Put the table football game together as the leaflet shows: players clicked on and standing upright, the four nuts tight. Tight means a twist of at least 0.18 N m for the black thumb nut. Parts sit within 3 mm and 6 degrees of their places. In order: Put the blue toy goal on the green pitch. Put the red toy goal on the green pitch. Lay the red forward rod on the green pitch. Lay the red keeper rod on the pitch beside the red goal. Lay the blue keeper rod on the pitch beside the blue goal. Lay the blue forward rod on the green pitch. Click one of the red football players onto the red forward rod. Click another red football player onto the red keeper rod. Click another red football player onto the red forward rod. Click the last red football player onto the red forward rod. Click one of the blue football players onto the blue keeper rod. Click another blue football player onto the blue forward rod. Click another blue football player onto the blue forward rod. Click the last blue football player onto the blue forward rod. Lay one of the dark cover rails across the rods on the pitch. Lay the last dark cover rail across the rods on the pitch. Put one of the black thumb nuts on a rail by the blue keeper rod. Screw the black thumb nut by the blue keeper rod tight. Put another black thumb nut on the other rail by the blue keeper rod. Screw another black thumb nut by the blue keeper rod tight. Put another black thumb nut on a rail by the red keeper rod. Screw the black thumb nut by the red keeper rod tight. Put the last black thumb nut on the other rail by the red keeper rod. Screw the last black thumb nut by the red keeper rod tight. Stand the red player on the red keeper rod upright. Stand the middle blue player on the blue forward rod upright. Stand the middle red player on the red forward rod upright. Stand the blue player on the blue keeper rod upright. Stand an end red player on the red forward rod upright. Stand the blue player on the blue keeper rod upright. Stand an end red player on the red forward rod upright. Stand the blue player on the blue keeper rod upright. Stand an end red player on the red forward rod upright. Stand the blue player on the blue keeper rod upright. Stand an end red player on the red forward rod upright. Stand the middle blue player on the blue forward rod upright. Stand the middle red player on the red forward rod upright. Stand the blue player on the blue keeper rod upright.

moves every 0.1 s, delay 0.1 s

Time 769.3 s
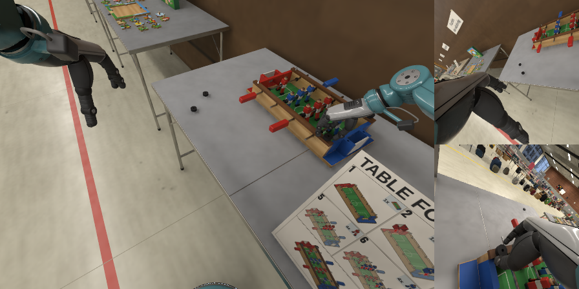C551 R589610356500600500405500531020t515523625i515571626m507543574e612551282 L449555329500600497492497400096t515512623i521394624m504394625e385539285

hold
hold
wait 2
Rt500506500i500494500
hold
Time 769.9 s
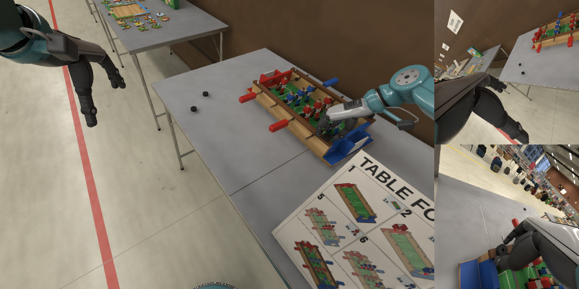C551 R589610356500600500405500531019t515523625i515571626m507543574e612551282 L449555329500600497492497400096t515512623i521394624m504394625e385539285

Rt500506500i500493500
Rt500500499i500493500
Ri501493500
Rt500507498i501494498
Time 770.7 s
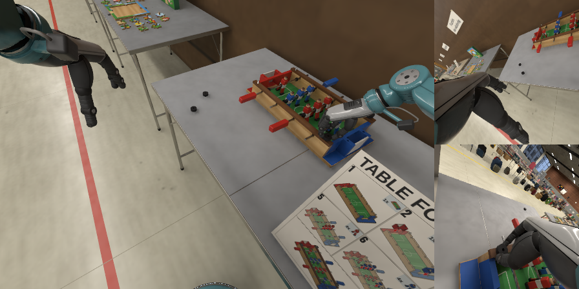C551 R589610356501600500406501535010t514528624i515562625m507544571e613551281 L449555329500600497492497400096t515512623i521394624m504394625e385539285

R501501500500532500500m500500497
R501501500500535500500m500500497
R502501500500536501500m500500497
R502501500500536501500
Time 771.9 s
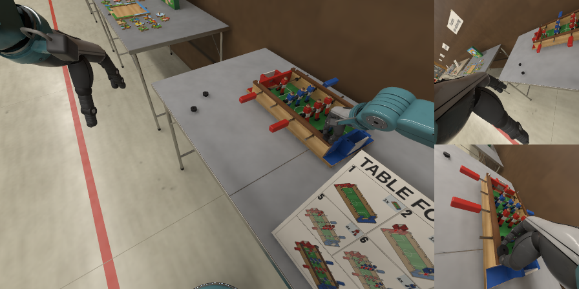C551 R590610356500600499499501600009t510529624i518562625m507545563e624547270 L449555329500600497492497400096t515512623i521394624m504394625e385539285

hold
hold
hold
R500500500500506500500t514533486i503470486
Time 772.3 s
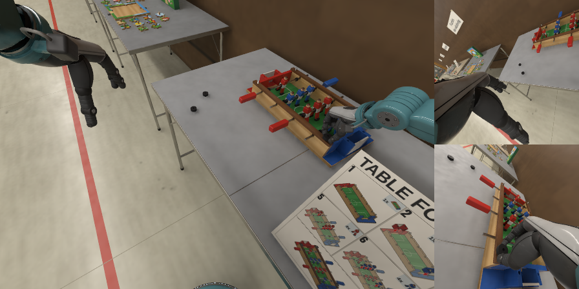C551 R590610356500600500493500600010t512529624i518562625m507545563e625547268 L449555329500600497492497400096t515512623i521394624m504394625e385539285

R499501501500512500500t515534485i504469485
R499501501500515500500
R500501501500515500500
R500501500500510500500i505471486
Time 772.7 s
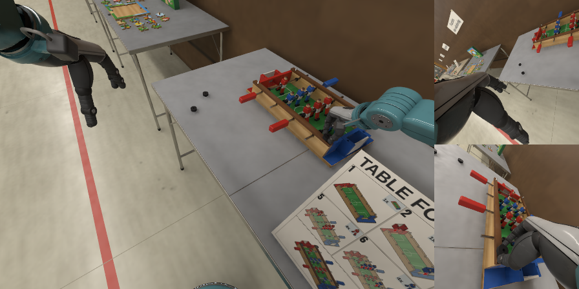C551 R589610356500600500512500599010t510528624i516562625m507545563e624548270 L449555329500600497492497400096t515512623i521394624m504394625e385539285

R500501500500505500500
Rt518535485
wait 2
Rt511519495i502484495
Rt499500500i500499500
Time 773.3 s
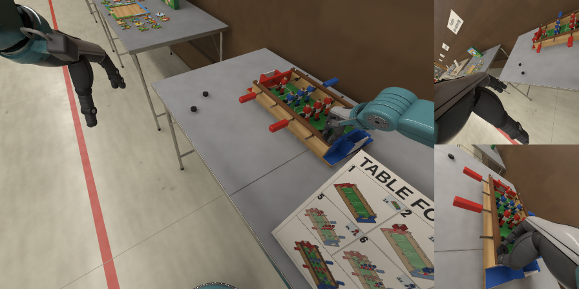C551 R589610356500600500514500599011t510528624i517562626m507545563e624548270 L449555329500600497492497400096t515512623i521394624m504394625e385539285

Rt500499500i500501500
Rt501499500i499501500
Rt502498500i499502500
Rt502498500i500502500
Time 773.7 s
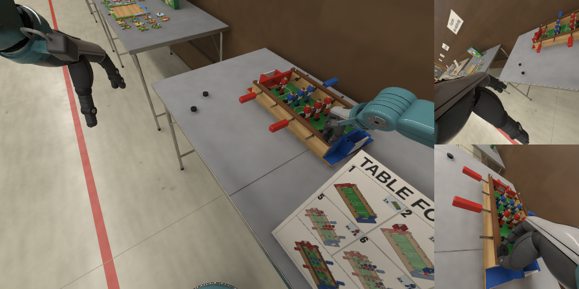C551 R589610356500600500515500599014t509526624i516564626m507545563e623548270 L449555329500600497492497400096t515512623i521394624m504394625e385539285

Rt504494500i500507500m500499504
Rt504496500i499507499m500498507
R500499500t504499500i499504499m500498507
Ri499501500m500500506
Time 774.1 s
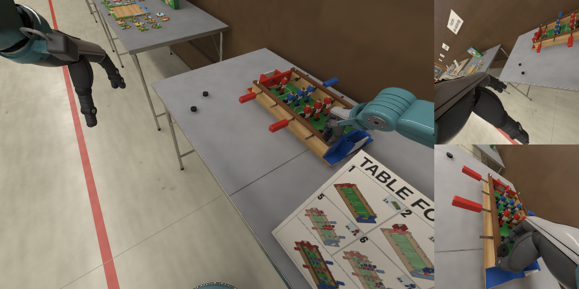C551 R589610356500600500515500599020t514522624i515571625m507542570e623548270 L449555329500600497492497400096t515512623i521394624m504394625e385539285

Rm499501505
hold
hold
Rm500500501
hold
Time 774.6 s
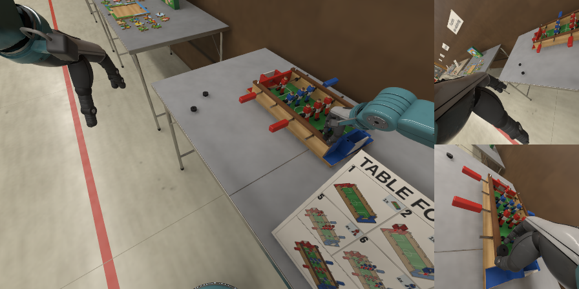C551 R589610356500600500515500599020t515522624i515572626m506543574e623548270 L449555329500600497492497400096t515512623i521394624m504394625e385539285

hold
R499489500500499500500t501495500i500505500
R496479499500496500500
R487479498500488500500t500496500e503488499
R478487497500479500500
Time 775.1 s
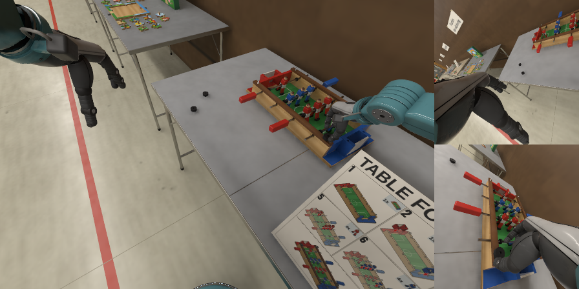C551 R587604356500600500507500600027t515518624i515576626m506543574e624545270 L449555329500600497492497400096t515512623i521394624m504394625e385539285

R472495496500473500500
R470500495500471500500
R469501495500470500500
R469502495500470500500
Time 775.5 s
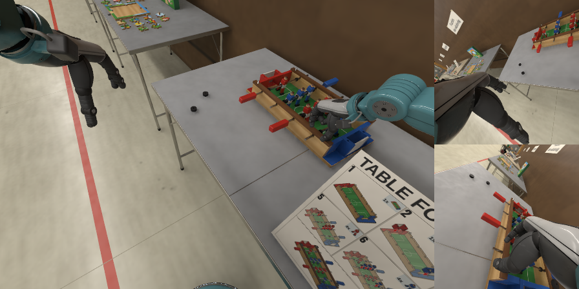C551 R575603354501600500466500594027t515518624i515576626m506543574e623545271 L449555329500600497492497400096t515512623i521394624m504394625e385539285

R470503496500470500500
R471503496500471500500
R475503496500475501500
R479503496500479501500
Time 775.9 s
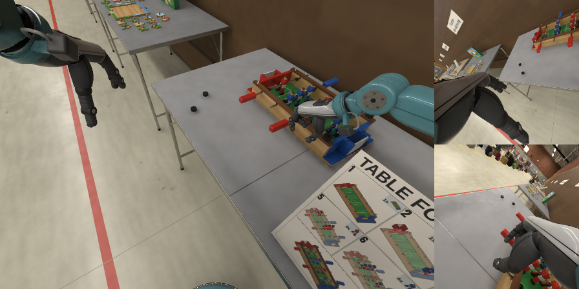C551 R561604351500600500429500570027t515518624i515576626m506543574e619546276 L449555329500600497492497400096t515512623i521394624m504394625e385539285

R484502497500484500500e492501509
R489501498500489500500
R494500499500494500500
hold
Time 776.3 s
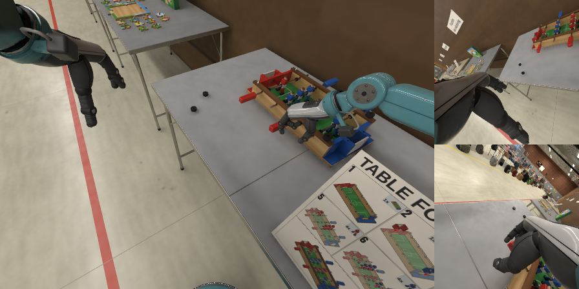C551 R557604351500600500419500559027t515518624i515576626m506543574e617547279 L449555329500600497492497400096t515512623i521394624m504394625e385539285

hold
hold
B502501500
B506506500
B513512500
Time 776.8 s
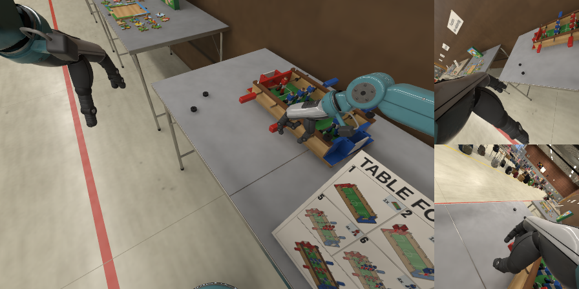C551 R557604351500600500420500559027t515518624i515576626m506543574e616547279 L449555329500600497492497400096t515512623i521394624m504394625e384539285

B520518500
B526523500
R500501501 B531529500
B536533500
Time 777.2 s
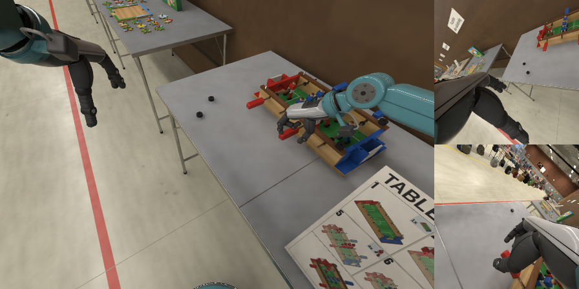C551 R557604351500600500420500559027t515518624i515576626m506543574e616547279 L449555329500600497492497400096t515512623i521394624m504394625e384539285

B541537500
B545540500
B547543500
B549544500
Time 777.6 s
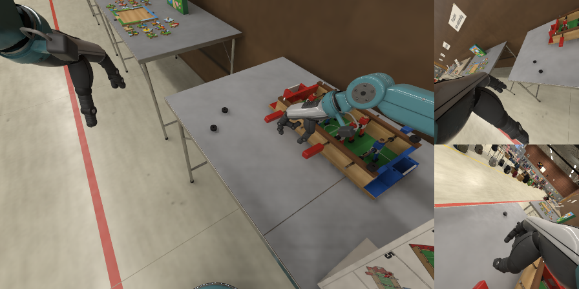C551 R557604351500600500420500559027t515518624i515576626m506543574e617547279 L449555329500600497492497400096t515512623i521394624m504394625e385539285

B550545499
B550545499
B549545500
B547543500
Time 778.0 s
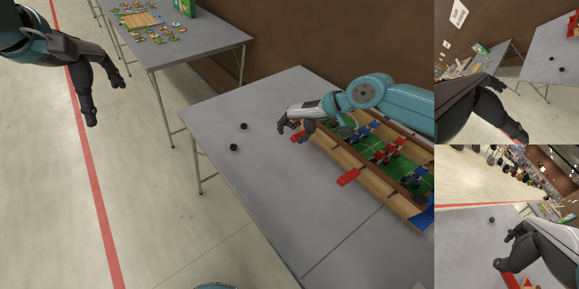C551 R557604351500600500420500559027t515518624i515576626m506543574e619547276 L449555329500600497492497400096t515512623i521394624m504394625e387539282

B545540500
B541537500
B537533500
B532529500
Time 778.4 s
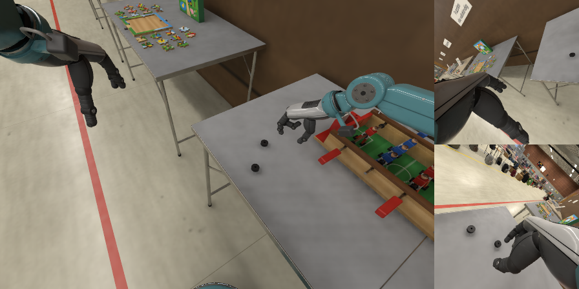C551 R557604351500600500420500559027t515518624i515576626m506543574e617547278 L449555329500600497492497400096t515512623i521394624m504394625e385539285

B526524500
B520519500
B514513500
B507506500
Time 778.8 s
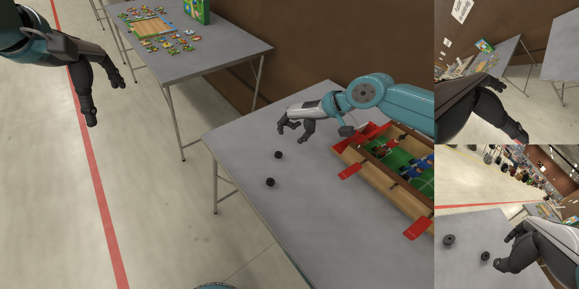C551 R558604351500600500420500559027t515518624i515576626m506543574e617547278 L449555329500600497492497400096t515512623i521394624m504394625e385539284

hold
R501499499500500500500
hold
hold
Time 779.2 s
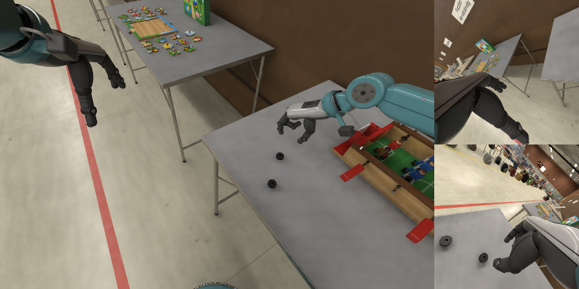C551 R557604351500600500420500559027t515518624i515576626m506543574e617547279 L449555329500600497492497400096t515512623i521394624m504394625e385539285

hold
hold
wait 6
R500500499
hold
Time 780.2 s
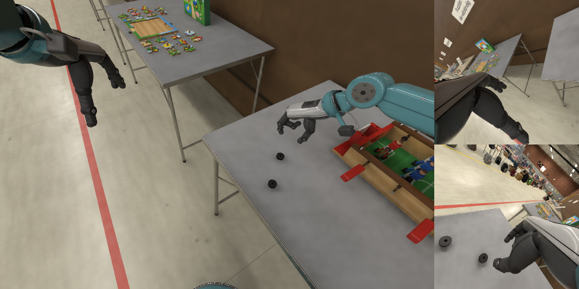C551 R557604351500600500420500559027t515518624i515576626m506543574e617547279 L449555329500600497492497400096t515512623i521394624m504394625e385539285

hold
hold
R500511500
R500524500
R499535501
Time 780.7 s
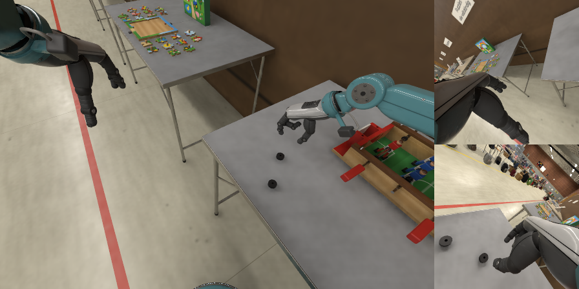C551 R557607350500600500420500559027t515518624i515576626m506543574e616549279 L449555329500600497492497400096t515512623i521394624m504394625e385539285

R498541501
R499541501
R499537500
R500528500
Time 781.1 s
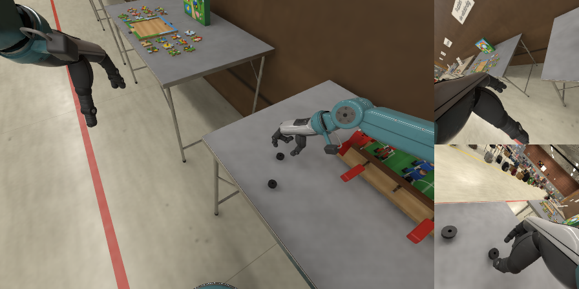C551 R557624351500600500419500559027t515518624i515576626m506543574e612557279 L449555329500600497492497400096t515512623i521394624m504394625e385539285

R500520500e495507502
R500510500
hold
hold
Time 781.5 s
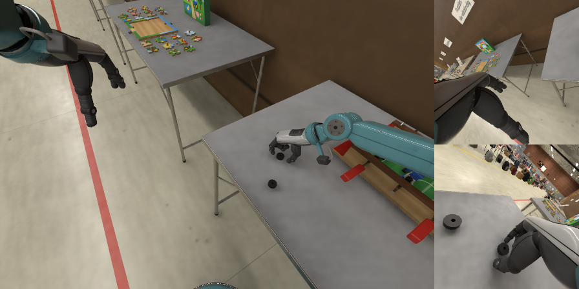C551 R557631351500600500419500559027t515518624i515576625m506543574e611559280 L449555329500600497492497400096t515512623i521394624m504394625e385539285

R500502498
R499502497
R499502497
hold
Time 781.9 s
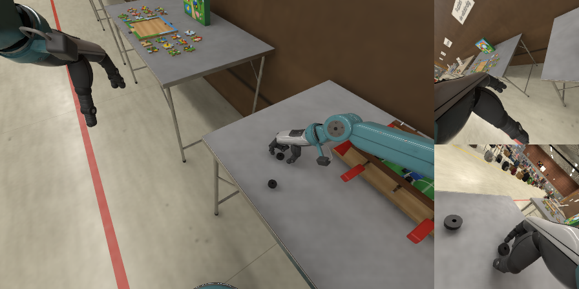C551 R556631350500600500420500560027t515518624i515577625m506543574e611559279 L449555329500600497492497400096t515512623i521394624m504394625e385539285

hold
R500502499499500500500t500503500i500497500
Rt500506500i500495500
hold
Rt500504500i500494500
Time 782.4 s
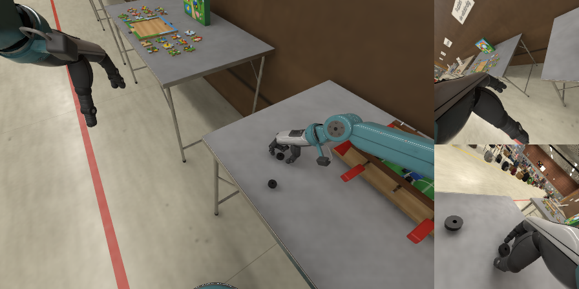C551 R556631350499600500420500560021t515523624i515574626m506543574e611559279 L449555329500600497492497400096t515512623i521394624m504394625e385539285

Rt500504500i500494500
Ri500494500
Rt500503500i500493500
Rt500503500i500493499
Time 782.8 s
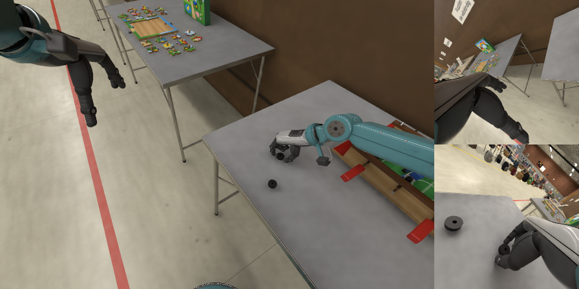C551 R556631350499600500420499560016t515526624i515570626m506543574e611559279 L449555329500600497492497400096t515512623i521394624m504394625e385539285

R501503499t500504500i501492499
Rt500504500i501493500
Rt500501500i501497500
Rt500505498i501494498m500500499
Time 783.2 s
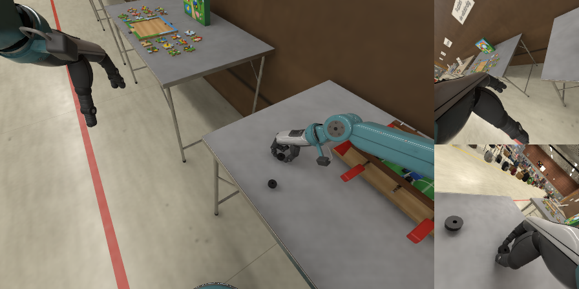C551 R556631350499600500420499560012t515528625i515565626m506543574e611559279 L449555329500600497492497400096t515512623i521394624m504394625e385539285

Rt501512497i502489496m500500497
Rt501517495i502484495
R502500499m500500497
R506490499t502516495m500500497
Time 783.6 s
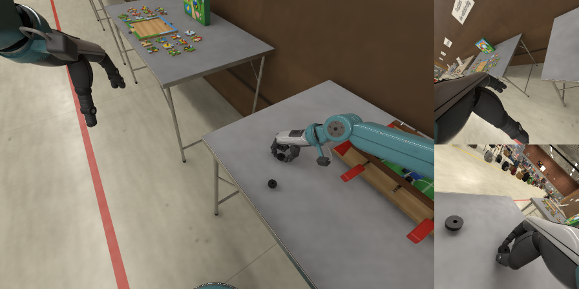C551 R557630350500600499420500559009t515529624i515564625m506543571e612559279 L449555329500600497492497400096t515512623i521394624m504394625e385539285

R514478499m500500497
R532469498500499500500m500500497
R549468497500498500500
R559470496500498500500i503484495m500500497
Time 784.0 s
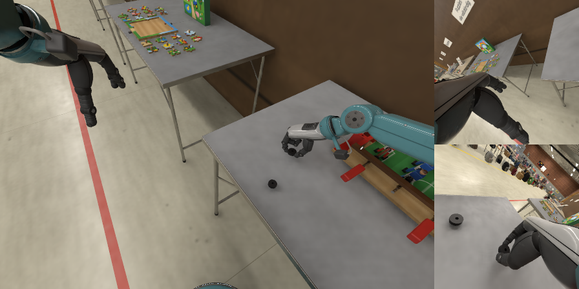C551 R569620349500600500419500559009t515530624i515564625m506544568e619554274 L449555329500600497492497400096t515512623i521394624m504394625e385539285

R562472496500498500500e519484481
R564473496500498500500t502515496m500500497e515484484
R563474496500498500500
R557480495499498500500
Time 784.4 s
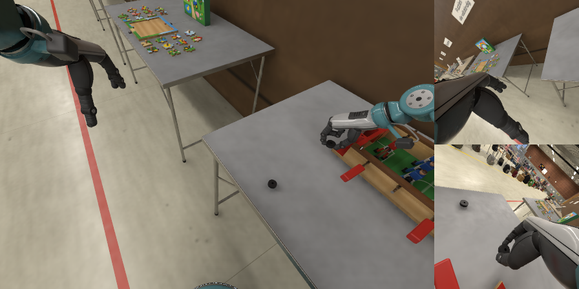C551 R596608347500600501417499556009t515530624i516564625m506544564e626549267 L449555329500600497492497400096t515512623i521394624m504394625e385539285

R549486496m500501499
R537495498500499499500
R525502499500499499500
R512504499
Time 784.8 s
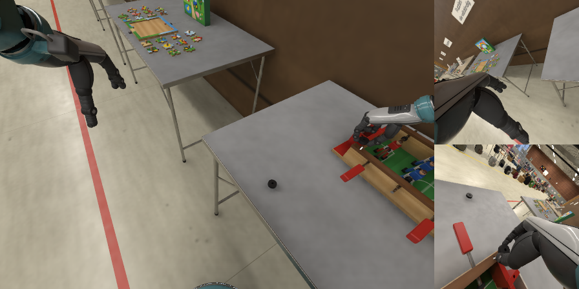C551 R613606346500600500416500554010t515529624i516564625m506544563e626548266 L449555329500600497492497400096t515512623i521394624m504394625e385539285

R504502500
hold
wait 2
R499502498
R498504496
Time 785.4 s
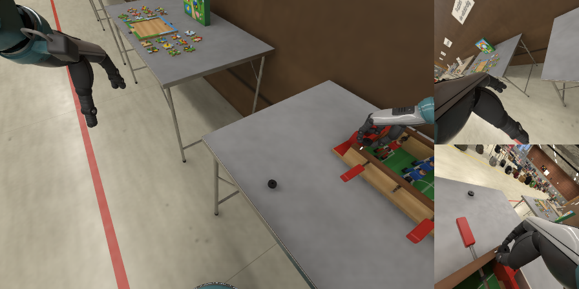C551 R613606346500600500416500554010t515529624i516564625m506544563e626548266 L449555329500600497492497400096t515512623i521394624m504394625e385539285

R498504497
hold
R500502500
R500503500t503516496m500501499
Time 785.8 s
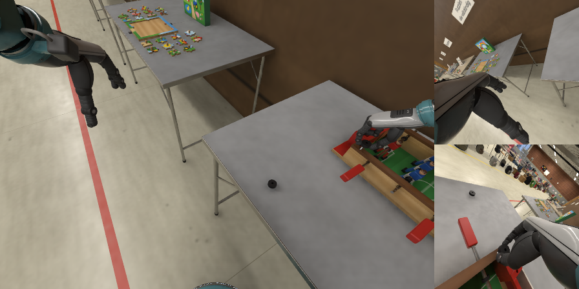C551 R613607345500600500416500554010t515529624i516564625m506544563e626548266 L449555329500600497492497400096t515512623i521394624m504394625e385539285

R500503500
R500503500
hold
hold
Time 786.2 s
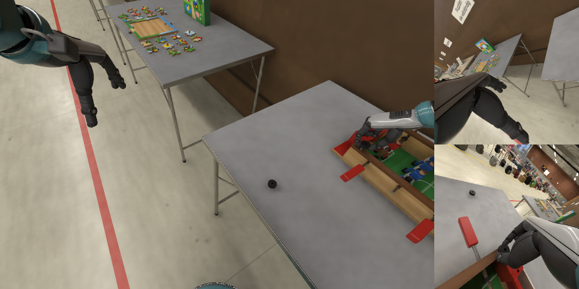C551 R613608345500600500416500554010t516530624i516564625m506545562e626549266 L449555329500600497492497400096t515512623i521394624m504394625e385539285

hold
R500502500500511500500
R500503500500523500500
R501503499500532500500e515491476
